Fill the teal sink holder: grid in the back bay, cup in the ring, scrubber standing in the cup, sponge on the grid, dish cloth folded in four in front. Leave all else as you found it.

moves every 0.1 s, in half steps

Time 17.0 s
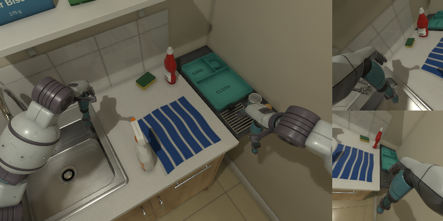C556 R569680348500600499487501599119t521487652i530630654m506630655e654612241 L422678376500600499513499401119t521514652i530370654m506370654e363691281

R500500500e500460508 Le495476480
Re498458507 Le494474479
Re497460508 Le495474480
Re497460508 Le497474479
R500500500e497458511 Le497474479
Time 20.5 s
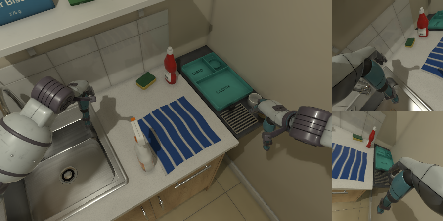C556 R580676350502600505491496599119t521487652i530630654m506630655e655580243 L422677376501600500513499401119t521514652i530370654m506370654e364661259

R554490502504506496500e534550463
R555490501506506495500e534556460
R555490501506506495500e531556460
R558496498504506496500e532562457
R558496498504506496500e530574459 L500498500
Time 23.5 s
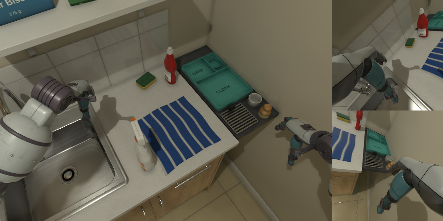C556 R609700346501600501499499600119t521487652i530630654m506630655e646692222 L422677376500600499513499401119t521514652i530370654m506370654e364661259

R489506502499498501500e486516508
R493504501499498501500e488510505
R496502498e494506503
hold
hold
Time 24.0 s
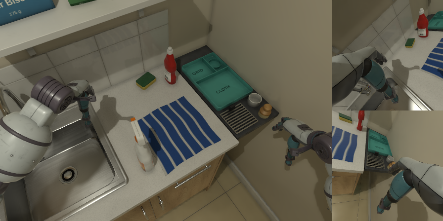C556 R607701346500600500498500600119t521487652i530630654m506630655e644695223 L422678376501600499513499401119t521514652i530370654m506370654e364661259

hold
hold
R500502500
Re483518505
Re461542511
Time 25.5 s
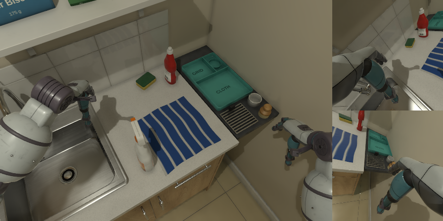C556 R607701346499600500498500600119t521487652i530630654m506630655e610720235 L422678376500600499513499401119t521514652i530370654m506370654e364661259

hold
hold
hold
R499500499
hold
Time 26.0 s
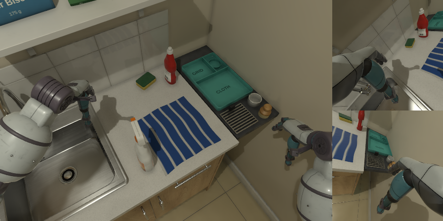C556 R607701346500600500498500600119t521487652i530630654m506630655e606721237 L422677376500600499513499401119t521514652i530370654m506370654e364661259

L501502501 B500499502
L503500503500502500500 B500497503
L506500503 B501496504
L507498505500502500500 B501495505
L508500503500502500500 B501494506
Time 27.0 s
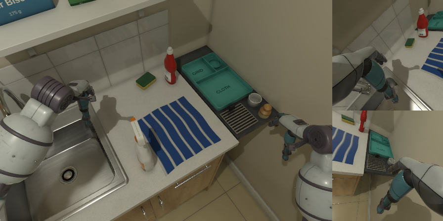C556 R605701352500600500494500600119t521487652i530630654m506630655e609721243 L422677376501600499512499401119t521514652i530370654m506370654e368661257

L511500509500506500500 B501488513
L511500509500506500500 B502487514
L514500509500506500500 B502487514
L515500511500506500500 B502487515
L516500512500506500500 B501486516
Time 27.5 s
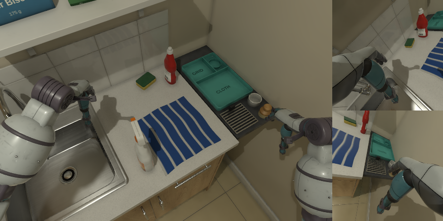C556 R603701358500600500489500599119t521487652i530630654m506630655e612721249 L422677376500600499512499401119t521514652i530370654m506370654e373661255

L516500512500506500500 B502485517
L518498511500508500500 B502484517
L519498512500508500500 B502483518
L518502513500508500500 B502483519
L518502513501508501500 B502483519
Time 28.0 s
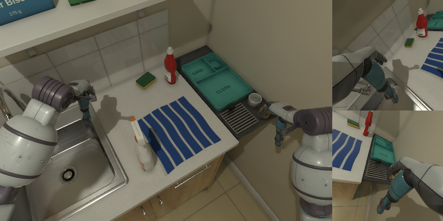C556 R600701366500600500483500599119t521487652i530630654m506630655e616721258 L422677376500600499512499401119t521514652i530370654m506370654e379661252

L518500513500508500500 B502483519
L518500513500508500500 B502482520
L518500513500508500500 B503482521
L521502514500508500500 B503481521
L521500514500508500500 B502481520
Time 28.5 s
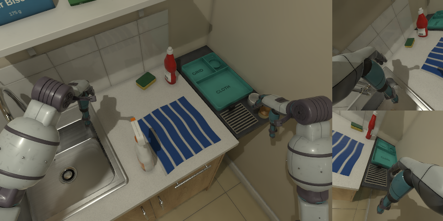C556 R596701375500600500476500597119t521487652i530630654m506630655e619721269 L422677377500600499512499401119t521514652i530370654m506370654e386661250

L521502514500508500500 B502481520
L519498512500508500500 B502482521
L518498513501508499500 B503482521
L518500513501508499500 B502481521
L519502515500508500500 B502481520
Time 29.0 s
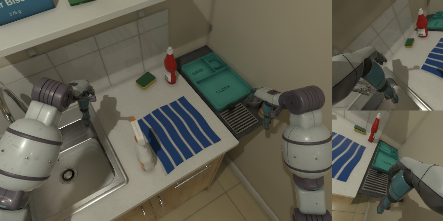C556 R591701384500600500469500595119t521487652i530630654m506630655e622721279 L422677376501600500512499401119t521514652i530370654m506370654e393661247

L522502515500508500500e507492513 B502482520
L521498514500508500500 B503482520
L516498512500508500500 B502482520
L516502512500508500500 B502483519
L518502513500508500500 B502484518
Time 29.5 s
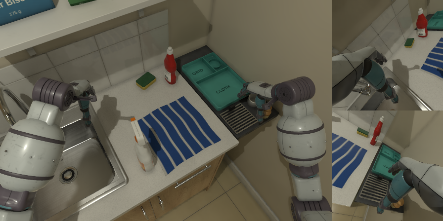C556 R585701392500600500463500593119t521487652i530630654m506630655e624721290 L423677377500600499512499401119t521514652i530370654m506370654e400660245

L516500512500506500500 B502484518
L515500511500506500500 B502484518
L515500511500506500500 B502485517
L515498511500508500500 B502485516
L515500511500506500500 B502486515
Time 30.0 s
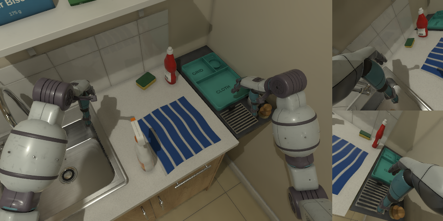C556 R580701399500600500457500590119t521487652i530630654m506630655e625721299 L422677377500600499512499401119t521514652i530370654m506370654e405659245

L514502509500506500500 B502487514
L512500510500506500500 B501488513
L510500507 B501489513
L511500506501504499500 B501489512
L511498506501504499500 B501490511
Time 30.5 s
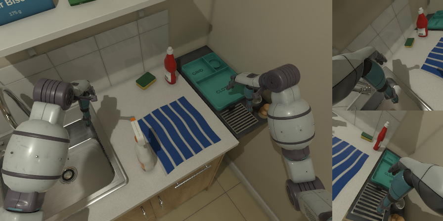C556 R576701404500600500453500588119t521487652i530630654m506630655e625721306 L423677377500600499512499401119t521514652i530370654m506370654e410659244

L510500507500504500500 B501491509
L508500506500504500500 B501493508
L507500505 B501494507
L504500504500502500500 B501494507
B501495506
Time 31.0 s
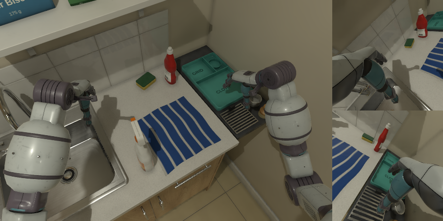C556 R573701407500600500450500587119t521487652i530630654m506630655e625721311 L423677377501600499512499401119t521514652i530370654m506370654e413659244

L503500503500502500500 B500496504
B500498502
hold
B500499501
L499500499
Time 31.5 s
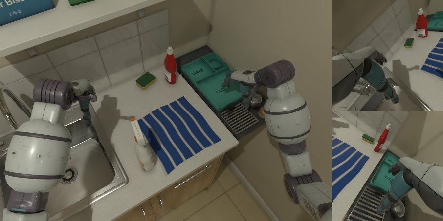C556 R573701408500600500450500586119t521487652i530630654m506630655e625721312 L423677377501600500512499401119t521514652i530370654m506370654e413659244

hold
hold
hold
hold
R500504500t500501500i500499500m500499500
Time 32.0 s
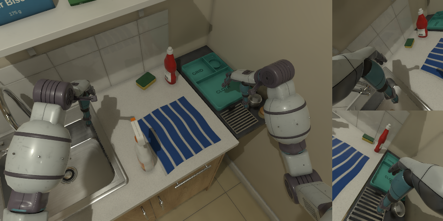C556 R573701408500600500450500586119t521486652i530630654m506630655e625721312 L423677377501600499512499401119t521514652i530370654m506370654e414659243

R500510500t500504501i500496501m500496500
R501512499t500507501i500493501m500492500
R501512499t500509501i500491501m500490500
R501512499t500510500i500490500m500489500
R500512500t500511500i500490500m500489500
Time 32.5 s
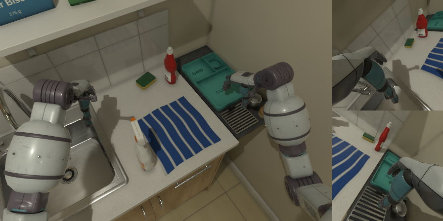C556 R573704408500600500450500586097t522499653i530616655m506617654e626722310 L423677377501600499512499401119t521514652i530370654m506370654e414659243

R500512500t500511500i500490500m500489500
R500510500t500511500i500490500m500489500
R501512499t500511500i500489500m500489500
R501512499t500511500i500490500m500489500
R501512499t500510500i500490500m500489500
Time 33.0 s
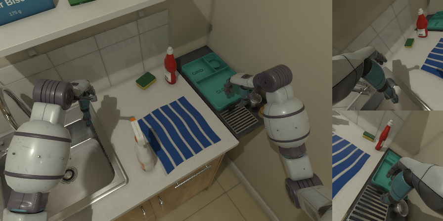C556 R573707408500600500450500586064t522516653i530600655m506600655e626723308 L423677377501600499512499401119t521514652i530370654m506370654e414659243

R501512499t500510500i500490500m500489500
R501512499t500509500i500489500m500489500
R500512500t500509500i500489500m500490500
R501510501t500509500i500489500m500490500
R503512500500498500500t500510500i500493500m500495500
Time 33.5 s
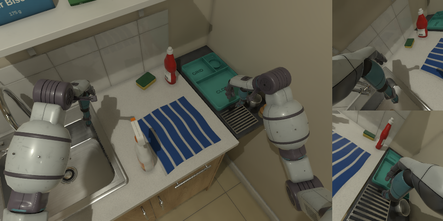C556 R573709408500600500450500586033t522530653i530583655m506583655e626724307 L423677377501600499512499401119t521514652i530370654m506370654e414659243

R501512499t500510500i500493500m500495500
R501512499t500501499i500496499m500498499
Rt501511497i500488497m500493498
Rt500501500i500499500m500498500
Rt500504499i500498499
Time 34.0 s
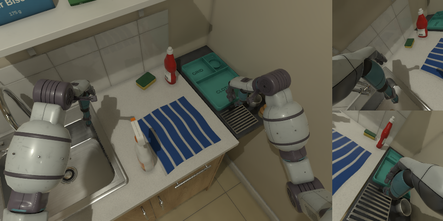C556 R574711407500600500449500586016t522540652i530574654m506577654e627724305 L423677377501600499512499401119t521514652i530370654m506370654e414659243

Rt501513496i500492497m500496499
Rt499499501i500502501m500500501
Rt500501500i500500501m500499499
Rt499492503i500508502m500502501
Ri500504501
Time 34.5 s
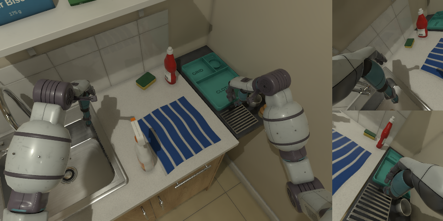C556 R574711407500600500449500586015t522541652i530575654m506577654e627724305 L423677377501600499512499401119t521514652i530370654m506370654e414659243

hold
R499514501
R497536503
R496554504
R497554503
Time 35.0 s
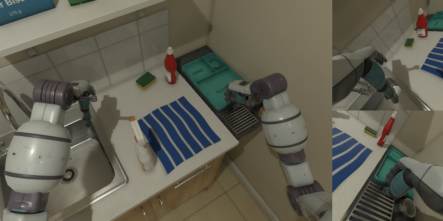C556 R573718408500600500449500586018t521539653i530578655m506577654e627726302 L423678377501600499512499401119t521514652i530370654m506370654e414660243

R497538500
R499520499
hold
hold
Rt500504500i500497500m500497500
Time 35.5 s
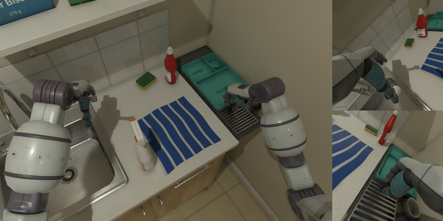C556 R573722408500600500449500586017t521539653i530576655m506576654e627727300 L423677377501600500512499401119t521514652i530370654m506370654e414659243

Rt500506500i500495500m500496500
Ri500495500m500496500
Rt500505500i500495500m500496501
Rt500504499i500498499m500501500
Rt501512496i500493497m500498498
Rt502520493i500488495m500495497
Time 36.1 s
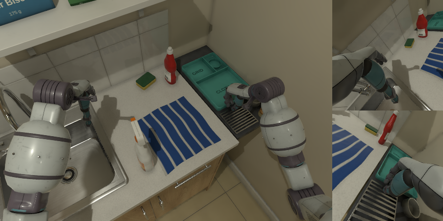C556 R573722408500600500449500586008t521544653i530572655m506573654e627727300 L423677377501600499512499401119t521514652i530370654m506370654e414659243

Rt502522492i500486495m500493497
Ri499485494
hold
Rt502515495i499490496m501495498
Rt502514495
hold
R500496500i500490497
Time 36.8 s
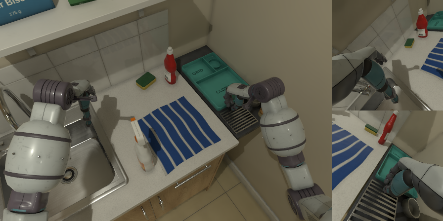C556 R573722408500600500449500586007t521545653i530571654m506572654e627727300 L423677377501600499512499401119t521514652i530370654m506370654e414659243

R501476499
R501452499e493490525
R498432504t502516495i499489496
R491432514
R477452543t502518494i499488496m500494498
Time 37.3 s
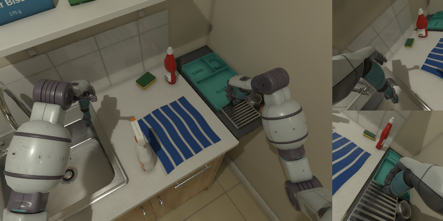C556 R572709410500600501449500586007t521544653i530571654m506572654e626724307 L423677377501600500512499401119t521514652i530370654m506370654e414659244

R463478569t503520493i499487495
R454496589t503521493i499486495
R451500597m500494497
R449502598e445464564
R449502598
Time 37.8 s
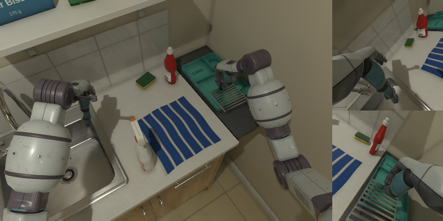C556 R560708432500600499449501586006t521545653i529571655m506571654e616715324 L423677377500600499512499401119t521514652i530370654m506370654e413659244

R448502597
R449502598
R449502598
R449504598
R449504598
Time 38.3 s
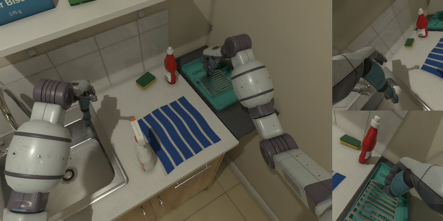C556 R548709457500600499449501586006t521545653i529571655m506571653e602702340 L423677377500600499512499401119t521514652i530370654m506370654e414659244

R449502598
R454500589
R462500573
R475502544
hold
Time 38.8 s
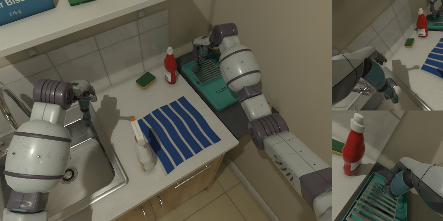C556 R538709474500600499449501586006t521545653i529571655m506571653e590686352 L423678377501600499512499401119t521514652i530370654m506370654e414659243

hold
hold
hold
hold
hold
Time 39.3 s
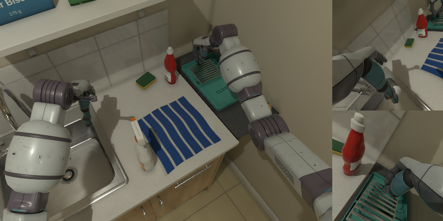C556 R539709474500600500449500586006t521545653i529571655m506571653e590687351 L423677377501600499512499401119t521514652i530370654m506370654e414659243

hold
hold
R485498519504498502500
R470496538508496506500
R460494551512492508500
R461498549514492509500
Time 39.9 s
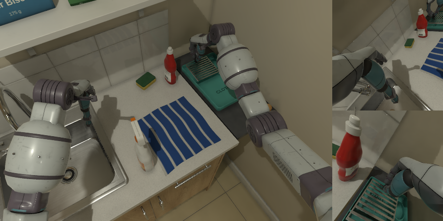C556 R535709479497600503447496585006t521545653i529571655m506571653e586682354 L423677377500600500512499401119t521514652i530370654m506370654e414659243

R475510531517494509500
R491520508515498511500
R506522492512500508500
R508516488506500503500
R505514493499500499500
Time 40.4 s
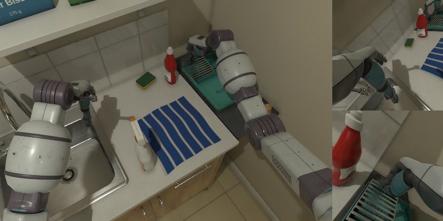C556 R531712483491599514445483582006t521545653i529571655m506571653e587686351 L423677377501600500512499401119t521514652i530370654m506370654e413660244

R499522499492500494500
R494526505486500491500
R493526510485500489500
R494526508486500491500
R497524506489500494500t502521493i500485494
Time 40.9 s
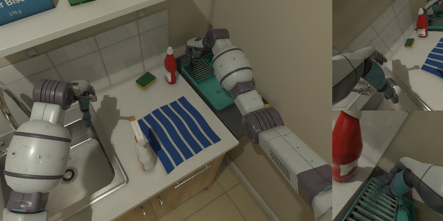C556 R530719484497600504444495583006t521545653i529571655m506571653e583679355 L423677377501600499512499401119t521514652i530370654m506370654e414659243

R497514503493500495500
hold
R500500500
hold
hold
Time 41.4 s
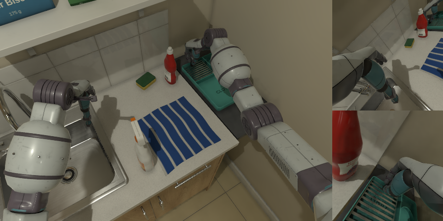C556 R530721484499600501444499583006t521545653i529571654m506571653e581675356 L423677377501600499512499401119t521514652i530370654m506370654e414660243

Rt501511497i500492498m500497499
Rt500499500i500499500m500499500
Ri500501500m500501500
hold
Rt500500499i500501500m500501500
Ri500501500m500502500
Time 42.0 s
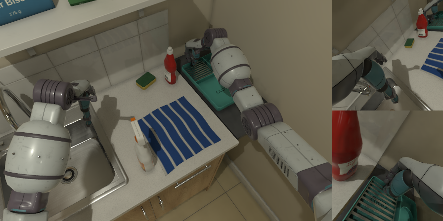C556 R530721484499600501444498583010t521542653i529573655m506573654e581676356 L423677377501600499512499401119t521514652i530370654m506370654e414659243

Rt500496500i500504500m500505500
Ri500504499
Rm500502500
Ri500501500
R500486500
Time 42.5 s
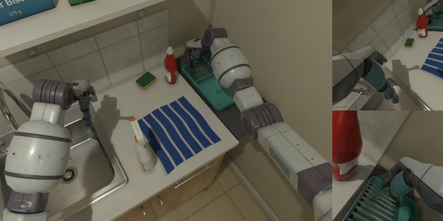C556 R530721484499600501444498583018t521539653i529577654m506577654e581676356 L423677377501600499512499401119t521514652i530370654m506370654e414659243

R500462500m500500501
R512448489500502500500m500501501
R533454467500508500500
R556476443500514500500
R571492427499520501500
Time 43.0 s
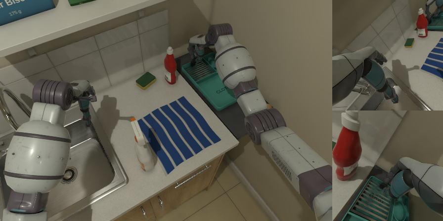C556 R536711479499600502449498586018t521539653i529577655m506578655e588683353 L423678377501600499512499401119t521514652i530370654m506370654e414660243

R580500418497522500500e563594439
R586502416496522498500
R584504414496522498500
R584502414497524500500
R583504413497524500500
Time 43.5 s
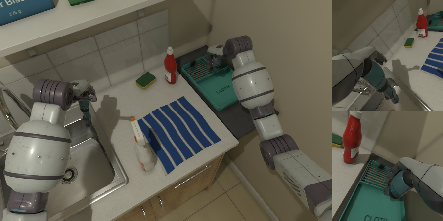C556 R556711458499600502466497594018t521539653i529577655m506578655e604704337 L423677377501600500512499401119t521514652i530370654m506370654e413660243

R584504414496522498500
R584504414496522498500
R584502414496522498500
R584504414496524498500e544542435
R584502414496524498500e538538435
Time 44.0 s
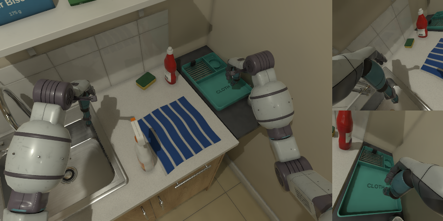C556 R577711437499600502485498599018t521539653i529577655m506578655e618717321 L423677377501600500512499401119t521514652i530370654m506370654e414660243

R583504413496522498500
R584502414496522498500
R581504417496522498500
R577502424496522498500
R558502442497516497500
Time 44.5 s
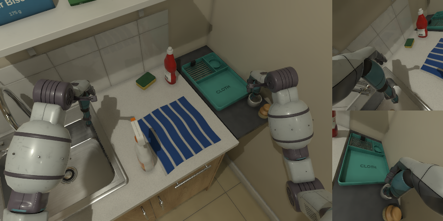C556 R597711416499600501504499600018t521539653i529577655m506578655e627725304 L423677377501600500512499401119t521514652i530370654m506370654e414659243

R530502470
R507504490
hold
hold
hold
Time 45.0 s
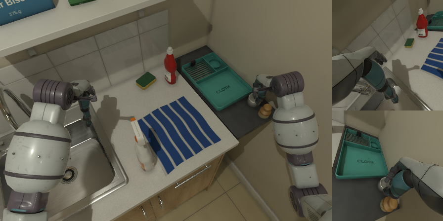C556 R601711412500600500508500600018t521539653i529577655m506578655e629726301 L423678377501600499512499401119t521514652i530370654m506370654e414659243

hold
R504516502
R507532505
R508548506
R505548506
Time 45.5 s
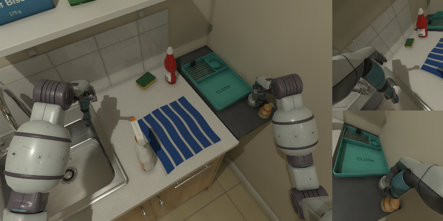C556 R602717413500600500508500600018t521539653i529577655m506578655e629727298 L423678377501600499512499401119t521514652i530370654m506370654e414659243

R503546503
R500534500
R500520500
hold
hold
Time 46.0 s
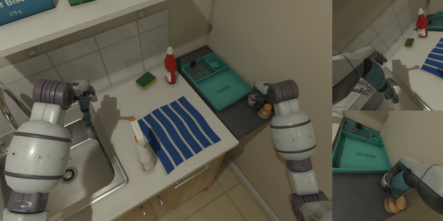C556 R603724413500600500508500600018t521539653i529577655m506578655e629729294 L423677377501600500512499401119t521514652i530370654m506370654e414659243

Rt500502500i500498500m500498500
Rt500505500i500495500m500495500
Rt500505500m500494500
Rt500505500i500495500m500494500
Rt500505500i500495500m500494500
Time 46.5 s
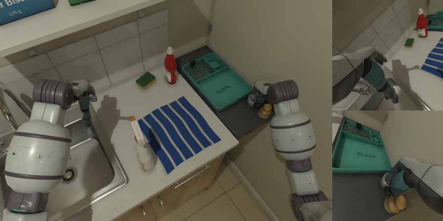C556 R603724413500600500508500600007t521544653i529572655m506571655e629729294 L423677377501600499512499401119t521514652i530370654m506370654e414659243

Rt500505500i500495500m500494500
Rt500501500i500498500m500497500
Rt501505498i500497498m500499498
Rt501511496i500493497m500498498
Rt501515495i500491497m500496498
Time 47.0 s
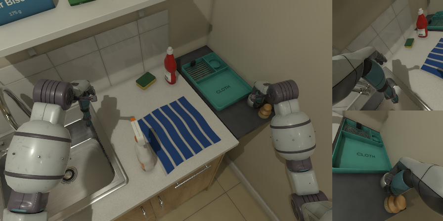C556 R603724413500600500508500600002t521546653i530569654m506569655e629729294 L423677377501600499512499401119t521514652i530370654m506370654e414659243

Rm500495498
Ri500491497
hold
hold
R499472499
R497446500
